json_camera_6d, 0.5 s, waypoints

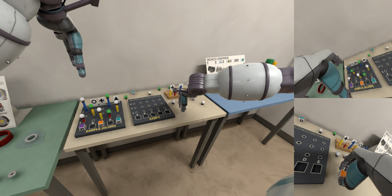R 234 60 750, 2 84 54, 15 -54 83, 23, tips 21 36 153, 34 78 155, 9 80 154. L -249 -117 426, 0 83 56, 51 48 -72, 119, tips 22 14 152, 30 -130 154, 6 -130 154. Base. Camera 1348, 0 -83 -56
{"right": {"position": [0.234, 0.060, 0.750], "rotation": [-0.988, -0.068, 0.138, 0.153, -0.539, 0.828], "gripper": 0.023, "thumb": [0.021, 0.036, 0.153], "index": [0.034, 0.078, 0.155], "middle": [0.009, 0.080, 0.154]}, "left": {"position": [-0.249, -0.117, 0.426], "rotation": [0.863, -0.280, 0.420, 0.505, 0.479, -0.718], "gripper": 0.119, "thumb": [0.022, 0.014, 0.152], "index": [0.030, -0.130, 0.154], "middle": [0.006, -0.130, 0.154]}, "base": [0.000, 0.000, 0.000]}

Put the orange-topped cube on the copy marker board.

{"right": {"position": [0.094, 0.057, 0.723], "rotation": [-0.985, 0.154, -0.083, -0.148, -0.481, 0.864], "gripper": 0.008, "thumb": [0.022, 0.047, 0.150], "index": [0.033, 0.073, 0.153], "middle": [0.009, 0.076, 0.152]}, "left": {"position": [-0.249, -0.119, 0.426], "rotation": [0.863, -0.281, 0.419, 0.505, 0.481, -0.717], "gripper": 0.119, "thumb": [0.022, 0.014, 0.152], "index": [0.030, -0.130, 0.154], "middle": [0.006, -0.130, 0.154]}, "base": [0.000, 0.000, 0.000]}
